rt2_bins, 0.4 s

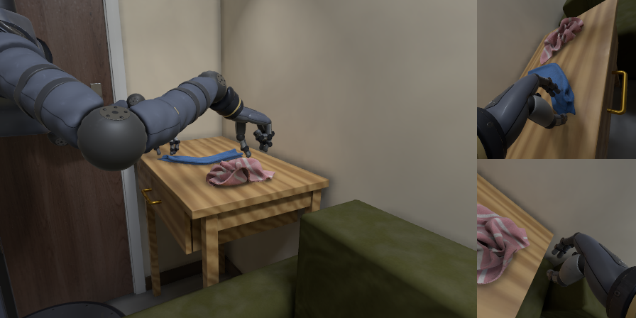R 609 -237 933, 21 3 -98, 97 14 21, 35, tips 15 22 124, 24 72 125, 6 71 125, -10 40 66, -21 39 60. L 463 231 831, 9 -9 -99, -71 69 -12, 48, tips 15 -15 125, 24 -78 125, 6 -79 125, -10 -40 66, -22 -39 59. Base. Camera 218 -963 1144, 41 87 -28, 91 -42 0

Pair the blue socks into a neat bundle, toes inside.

0 128 128 128 128 128 128 161 128 128 128 128 128 128 128 128 128 128 128 128 128 128 128 127 128 115 128 128 128 127 128 128 128 128 128 128 128 128 128 128 128 128 128 128 128 128 128 128
